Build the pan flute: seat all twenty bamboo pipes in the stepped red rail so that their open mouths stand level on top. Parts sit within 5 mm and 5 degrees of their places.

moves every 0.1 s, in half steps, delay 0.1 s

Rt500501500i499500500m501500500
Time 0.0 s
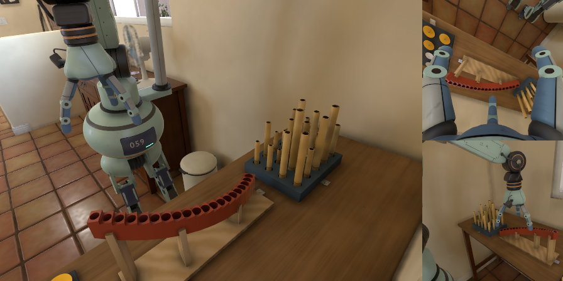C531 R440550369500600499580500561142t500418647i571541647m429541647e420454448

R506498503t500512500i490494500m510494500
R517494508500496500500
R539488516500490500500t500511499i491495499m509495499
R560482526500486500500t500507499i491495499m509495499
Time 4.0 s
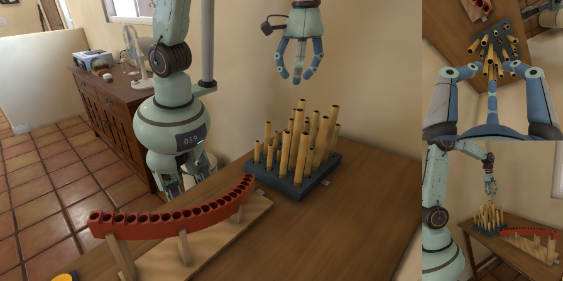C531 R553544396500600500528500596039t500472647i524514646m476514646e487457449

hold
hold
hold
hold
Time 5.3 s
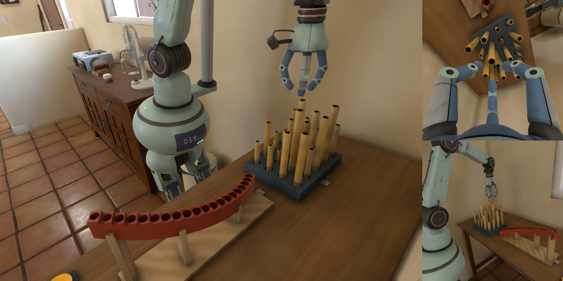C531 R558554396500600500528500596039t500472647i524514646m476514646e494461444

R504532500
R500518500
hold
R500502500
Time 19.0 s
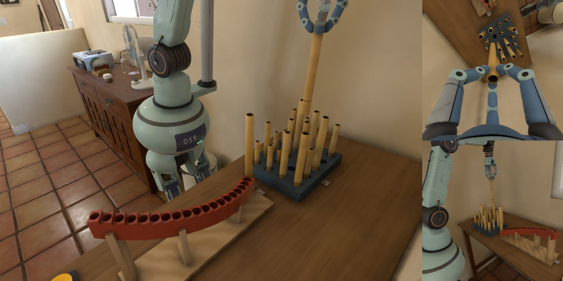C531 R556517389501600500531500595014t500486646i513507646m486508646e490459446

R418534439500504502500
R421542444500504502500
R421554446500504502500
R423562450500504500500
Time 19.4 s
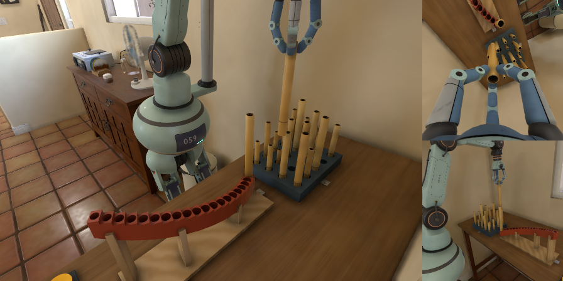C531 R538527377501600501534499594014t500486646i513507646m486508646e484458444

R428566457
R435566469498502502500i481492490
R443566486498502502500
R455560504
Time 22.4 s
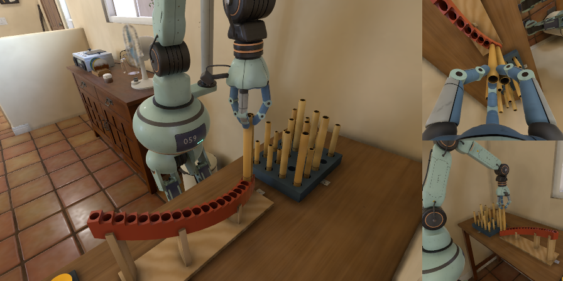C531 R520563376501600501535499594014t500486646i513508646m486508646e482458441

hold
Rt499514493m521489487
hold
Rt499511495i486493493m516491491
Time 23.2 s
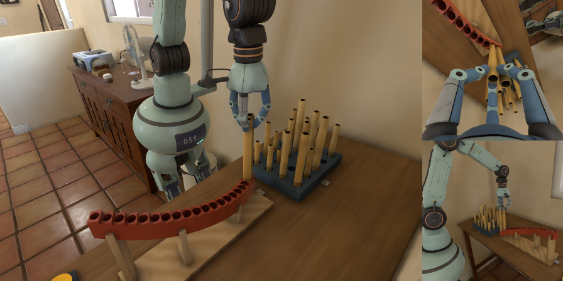C531 R520564376501600501535499594018t500484646i514509647m484509647e482458441

R500484500t500488500i510505500m491506500
R502474502t500490500i508504500m493505500
R504464504
R509458509
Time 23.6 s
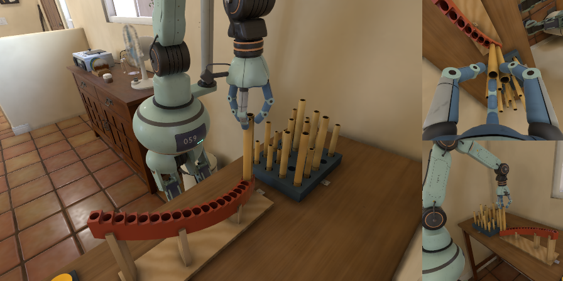C531 R520560376501600501535499594037t500473646i522513646m477513646e481457443

R526464523500502500500
R544476539
R561488556500502500500
R574498566500504500500
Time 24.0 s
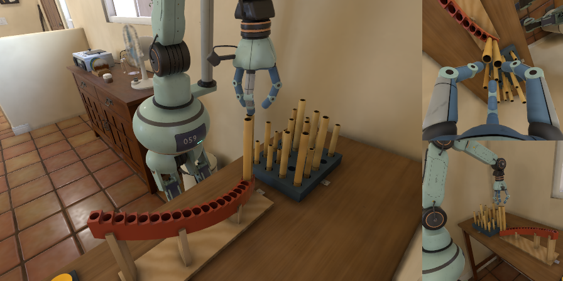C531 R527553382501600500536499593039t500472646i523513646m476514646e481456448

R577504570
R577506570500504500500
R577508570500504500500
R579510572500504500500
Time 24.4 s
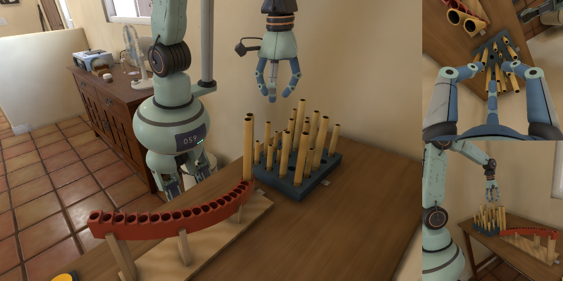C531 R544554398500600500539500592039t500472646i523513646m476514646e485456450

R579510570502504500500
R577512570502504500500
R570518563
R559522554500502498500
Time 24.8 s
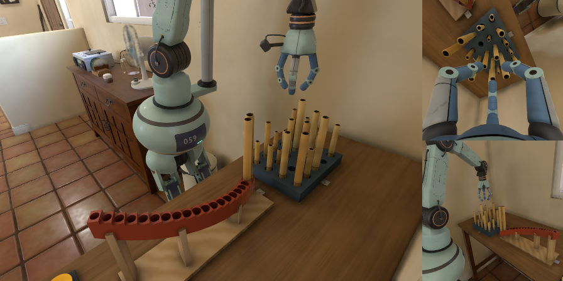C531 R561557413499600500542500591039t500472646i523513646m476514646e493458451

R544528541
R529532527500502498500
R515528514
R504520504
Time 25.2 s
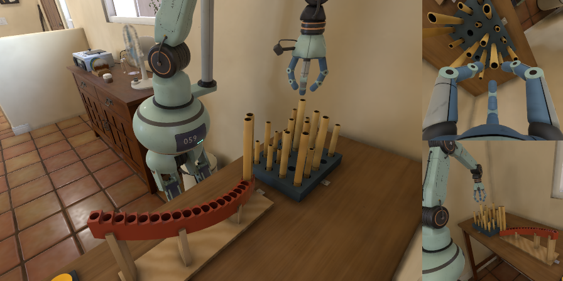C531 R569562421500600500543500590039t500472646i523513646m476514646e497460451

hold
R500502500
hold
hold
R500510500
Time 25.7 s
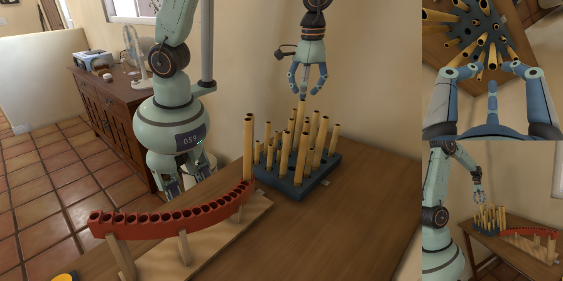C531 R570565421500600500543500590039t500472646i523513646m476514646e499461451

R498522500
R498534500
R500542500
R500534500
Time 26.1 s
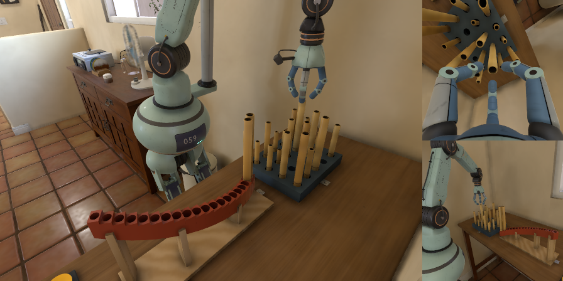C531 R569569421500600500543500590039t500472646i523513646m476514646e500462450

R500522500
hold
R500504500
R500500500
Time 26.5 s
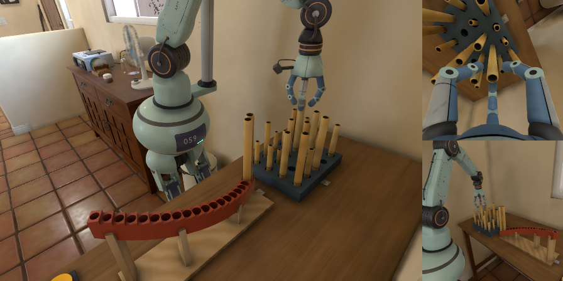C531 R569574421500600500543500590039t500472646i523513646m476514646e503463449

hold
Rt500505500i496498500m505497500
Rt500511500i490494500m510494500
Rm510494500
Rt500501500i497498499m503498499
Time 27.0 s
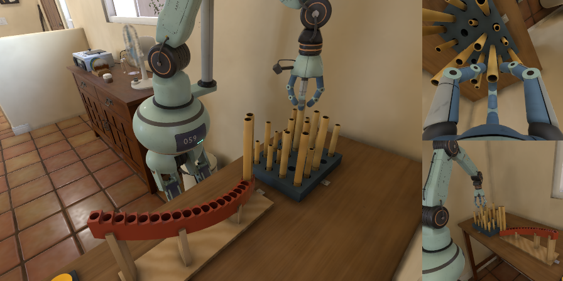C531 R569574421500600500543500590026t500480646i518510647m481511647e503463449

Rt500507497i491495495m510494495
Rt500502500i497498499m504498499
Rt500509497i490494496m511494495
Rt500514494i483490491m517490491
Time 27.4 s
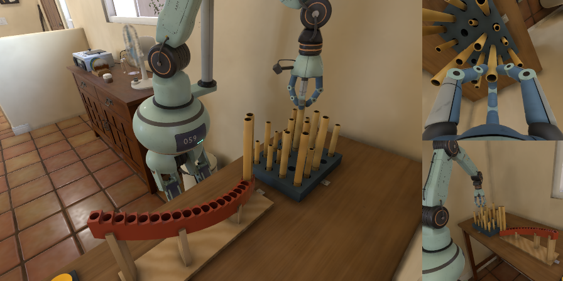C531 R569574421500600500543500590017t500482646i514508645m486508646e503463449

R500498500t500516492i481489488m519488488
R500488500m518489488
R500472500
R500446500
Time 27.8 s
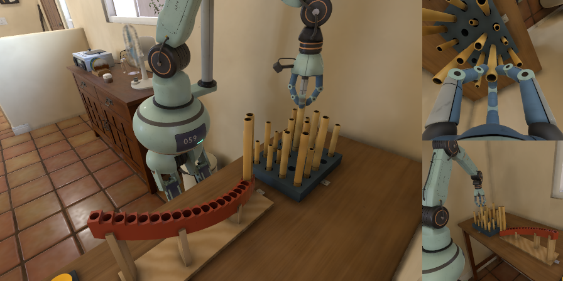C531 R569571421500600500543500590014t500483646i512507645m488507645e501462449

R496424502t500516492
R485408505
R471402507
R457400508
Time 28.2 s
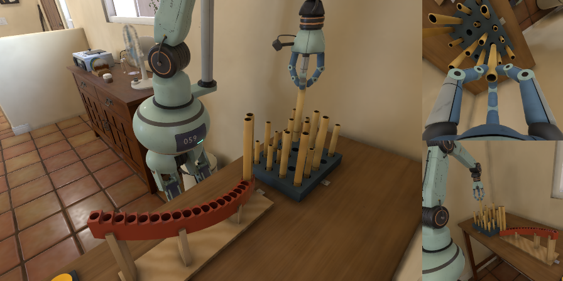C531 R566552422501600500543500590014t500483646i512507645m488507645e491457454

R447408507
R442418494
R444430478
R452444459
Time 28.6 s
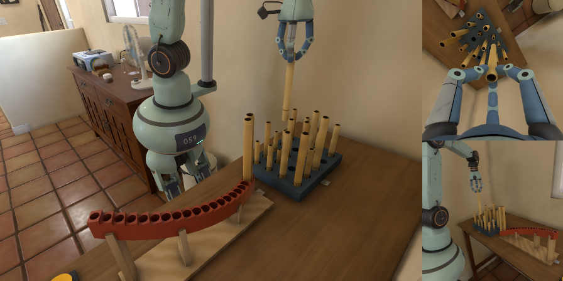C531 R556536422501600500543500590014t500483646i512507645m488507645e481453458

R460462442i483489489m517488489
R460480422
R459498411
R459512403500500502500
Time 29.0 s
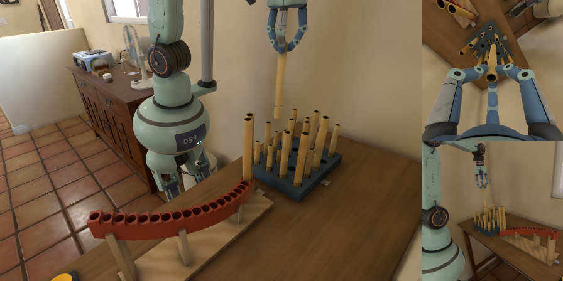C531 R545529405501600500543499590014t500483646i512507645m488507645e477453458

R460520401
R462526400
R466528400
R466532402
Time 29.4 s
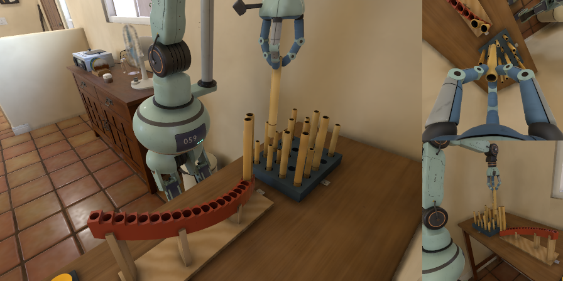C531 R538533387500600501543499590014t500483646i512507645m488507645e480455452

R463534406
R456534417
R450534437
R445532462
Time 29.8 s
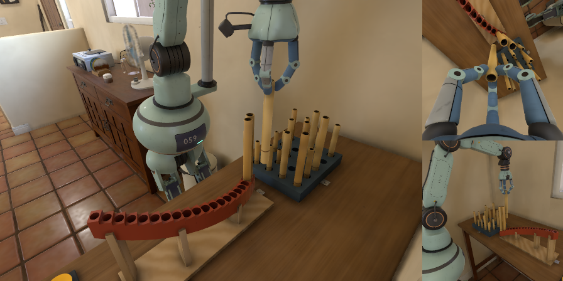C531 R527541366500600501543499590014t500483646i512507645m488507645e484460439

R447532489
R455532510
R468532523
R482528518t500516491m516488489
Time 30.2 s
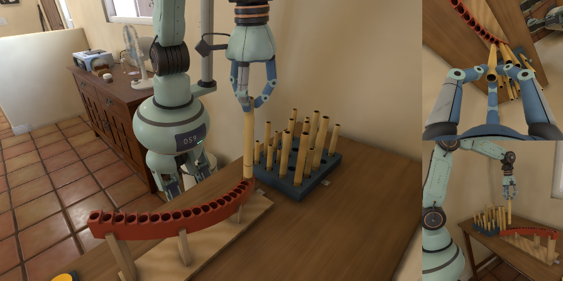C531 R518548366500600500543500590014t500483646i512507645m488507645e482459439

R495520510
R500512504
R500506502
R500502500
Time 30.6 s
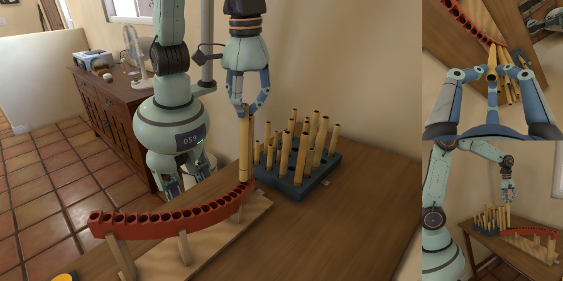C531 R517551368500600500543500590014t500483646i512507645m488507645e481458441

hold
hold
R504504504
R505508511i484488489m516487489
R505508513
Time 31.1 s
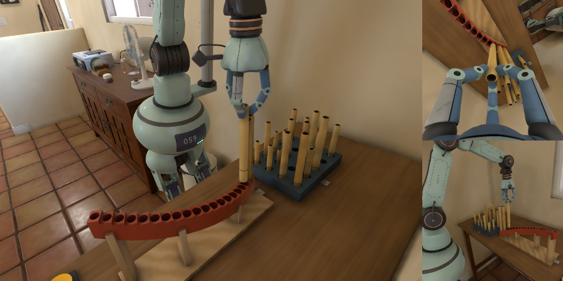C531 R517552368500600500543500590014t500483646i512507645m488507645e481458441

R505508509
R504512504
R502518502
R500520500
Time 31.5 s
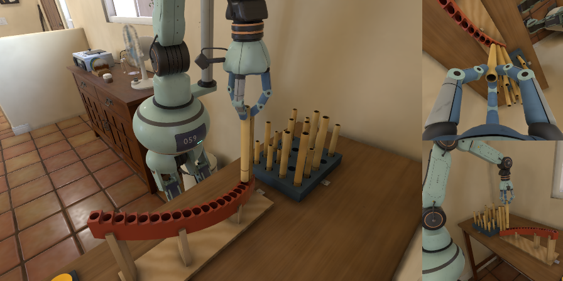C531 R518554370500600500543500590014t500483646i512507645m488507645e481458441

R500518500
R500512500
hold
hold
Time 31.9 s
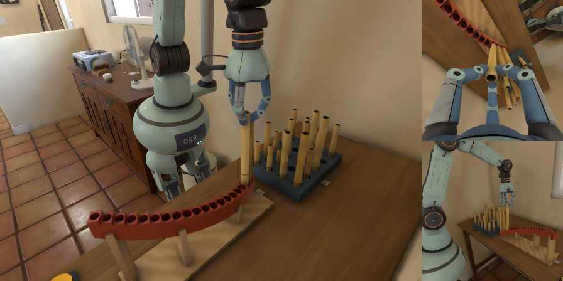C531 R518557370500600500543500590014t500483646i512507644m488506645e482458440

R500494500
R500486500
R500482500
R500486500
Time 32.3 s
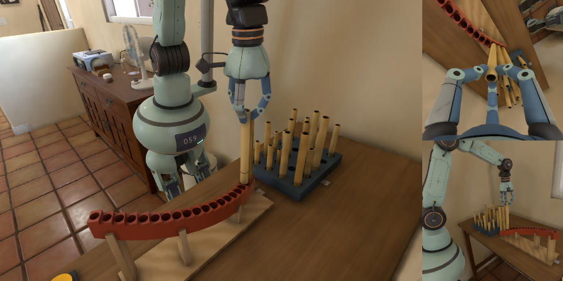C531 R518555370500600500543500590014t500483646i512507645m488506645e481458441

R500492500
hold
hold
hold
R500502500498500500500
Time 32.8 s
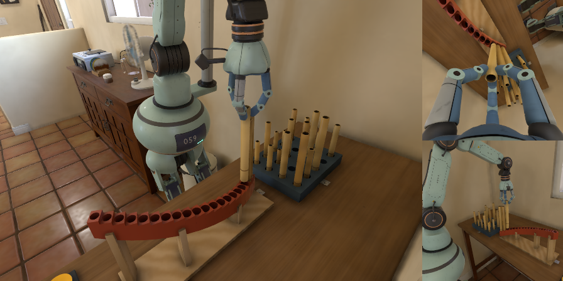C531 R518554370500600500543500590014t500483646i512507645m488506645e481458441

R502502500496500500500
R502506500
R500512500
R500518500
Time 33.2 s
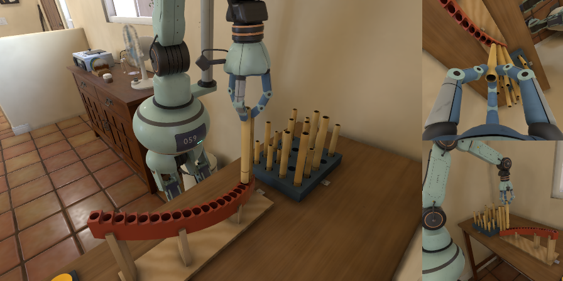C531 R518555370500600498543502590014t500483646i512507645m488506645e481458441

R500518500t500517491i485488490
R500512500
hold
hold
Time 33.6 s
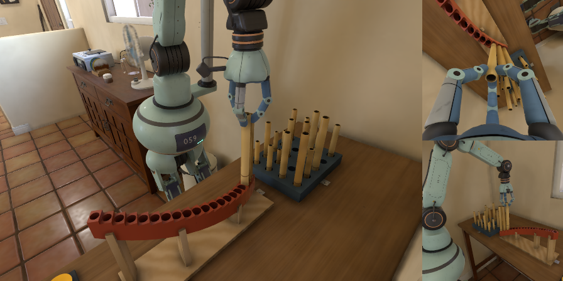C531 R518558370500600498543502590014t500483646i512506645m488506645e481458441

hold
R500506502498500502500
R500514504
R500524504498500500500
R500528502
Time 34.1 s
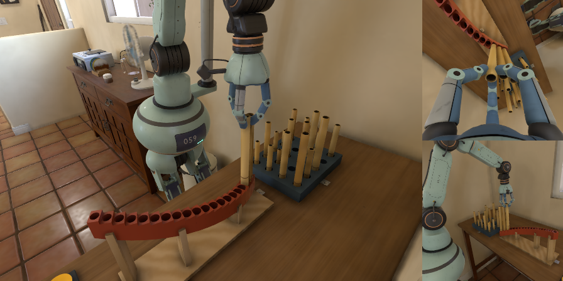C531 R518561370499600497543503590014t500483646i512506645m488506645e482458440

R500526502
R500520500
R500510500
R500504500
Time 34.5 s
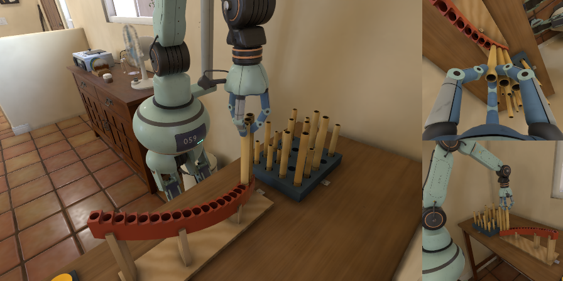C531 R518565371500600496543503590014t500483646i512506645m488506645e483459439

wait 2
R500502500t500509496i492494495m508493495
R500500500t500501500i499500500m501500500
R500498500t500498500i502501500m498501500
R500494500t500496500i503502500m497502500
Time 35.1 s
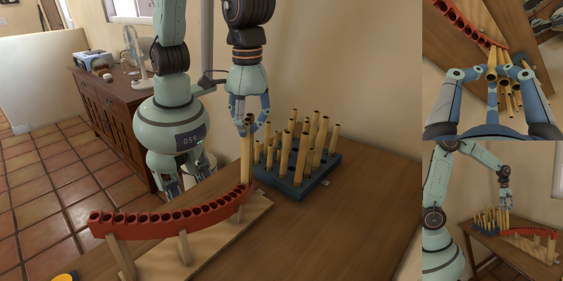C531 R518565371500600496543503590017t500481646i513507645m486507646e483459439

R500486500t500491500i509505500m491505500
R500476500t500491500i509506501m490506501
R504464502t500495500m493505501
R510458505
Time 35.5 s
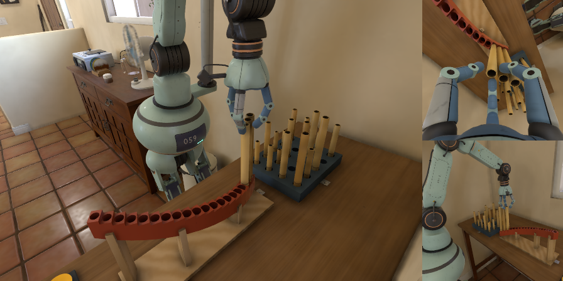C531 R518560371500600496543503590036t500472646i522513646m478513646e482458441

R527464511i502501501
R548478519m499500500
R570490527
R585498535502502500500
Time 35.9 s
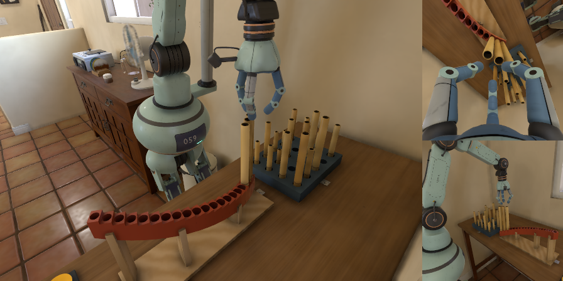C531 R528554375499600496543504590038t500473646i524514647m477513646e483458443

R595506540502504500500
R597510538502504498500
R595512538502504498500
R593512537502504498500
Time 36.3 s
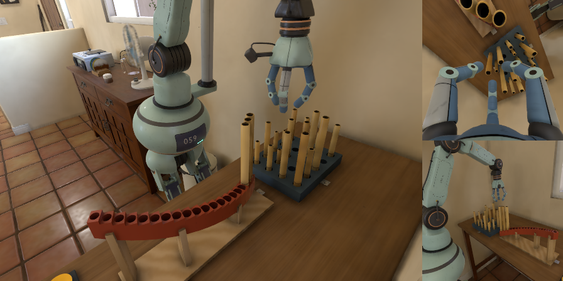C531 R548556383499600498546502589038t500473646i524514647m477513646e492461441

R593514539502504498500
R591518537
R583522534502502498500
R568526527502502498500
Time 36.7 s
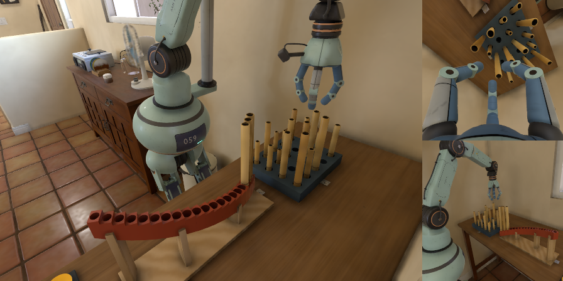C531 R566559390499600499547501588038t500473646i524514647m476513646e500465440

R550530521
R531532513
R516526506
R504518500
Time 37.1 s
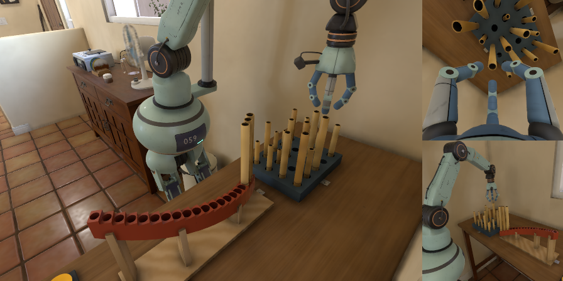C531 R576566395500600500548501588038t500473646i524514647m476513646e508470438

R500508500
hold
hold
R500510500
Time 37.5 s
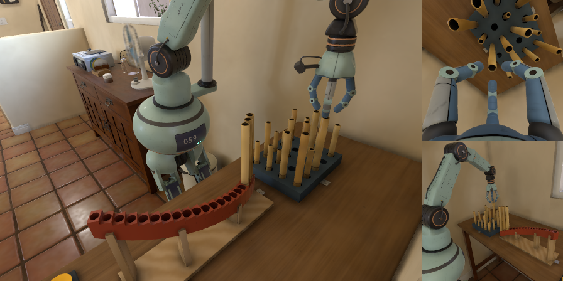C531 R576567395500600500548500588038t500473646i524514647m476513646e509470438

R500522500
R500534500
R500540500
R500534500
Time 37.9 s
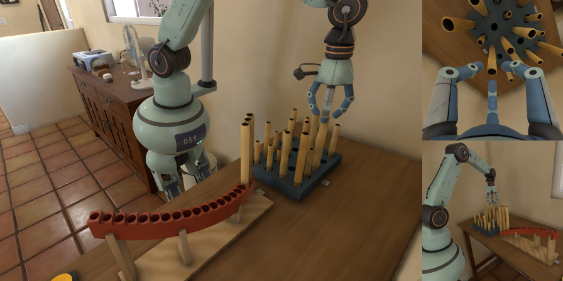C531 R576574395500600500548500588038t500473646i524514647m476513646e511472437

R500520500
R498510500
hold
R500500500
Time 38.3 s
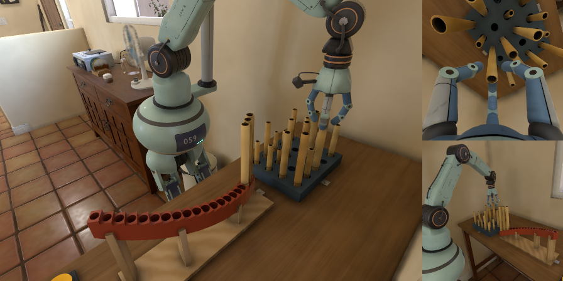C531 R576577394500600500548500588038t500473646i524514647m476513646e511473436

hold
Rt500505500i495497500m505498500
Rt500511500i490494500m510495500
Rt500511500i490494500m510494500
Rt500501500i497498499m503498499
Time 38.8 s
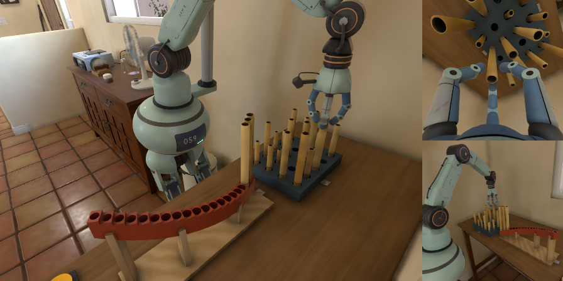C531 R576577395500600500548500588021t500482646i516509647m484510647e511473436

Rt500507497i490494495m510494495
Rt500502499i496498498m503498498
Rt500509497i489494495m510494496
Rt500515494i483490490m516490491
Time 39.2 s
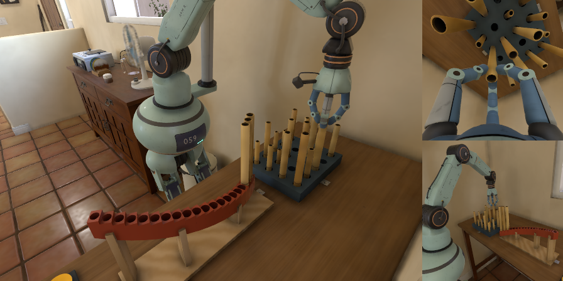C531 R576577395500600500548500588016t500483646i513508645m487508645e511473436

R500498500t500517492i480488488m519489488
R500486500
R500470500i482488488
R500442500
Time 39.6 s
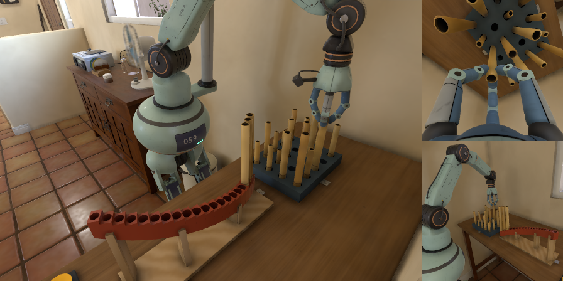C531 R576574395500600500548500588013t500484646i511507645m488507645e510472437

R500416500
R494400501
R486394501
R476392496
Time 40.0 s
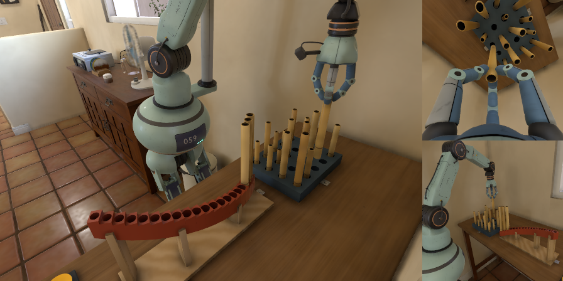C531 R575556395500600499548500588013t500484646i511507645m488507645e506468440

R465398492
R449402487
R438412482
R426430475
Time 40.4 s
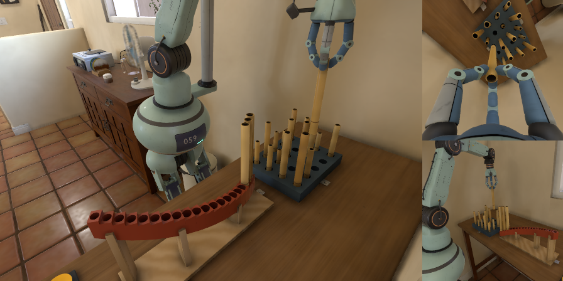C531 R566534393500600499548500588013t500484646i511507645m488507645e497462444

R425450468
R424472458
R423496444
R424516432500502502500
